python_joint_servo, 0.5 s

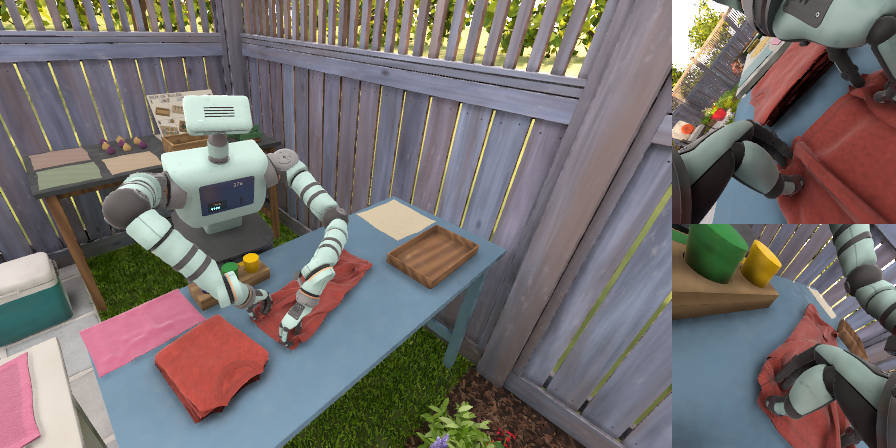R joints 123 43 -132 95 -10 39 66, 491 -63 15, 0 0 -100, -31 95 0, 20, tips 13 24 105, 17 56 105, 3 56 105. L joints 80 27 -53 66 100 -71 -7, 618 -24 15, 0 0 -100, -30 95 0, 22, tips 12 -20 105, 18 -54 105, 4 -54 105. Torso joints 140. Base. Camera 1172 -304 775, -68 51 -53, 58 82 4
right.servo_j([2.148, 0.756, -2.312, 1.659, -0.182, 0.676, 1.150])
right.gripper.move(0.020)
right.move_thumb(0.013, 0.024, 0.105)
right.move_index(0.017, 0.056, 0.105)
right.move_middle(0.003, 0.056, 0.105)
left.servo_j([1.399, 0.469, -0.932, 1.156, 1.741, -1.233, -0.122])
left.gripper.move(0.022)
left.move_thumb(0.012, -0.020, 0.105)
left.move_index(0.018, -0.054, 0.105)
left.move_middle(0.004, -0.054, 0.105)
torso.move(0.140)
base.move(0.000, 0.000, 0.000)

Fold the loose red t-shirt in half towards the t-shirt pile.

right.servo_j([2.145, 0.753, -2.314, 1.654, -0.183, 0.677, 1.150])
right.gripper.move(0.003)
right.move_thumb(0.013, 0.032, 0.105)
right.move_index(0.017, 0.047, 0.105)
right.move_middle(0.003, 0.047, 0.105)
left.servo_j([1.395, 0.466, -0.931, 1.149, 1.739, -1.228, -0.130])
left.gripper.move(0.012)
left.move_thumb(0.012, -0.021, 0.105)
left.move_index(0.018, -0.045, 0.106)
left.move_middle(0.004, -0.044, 0.105)
base.move(0.000, 0.000, -0.001)
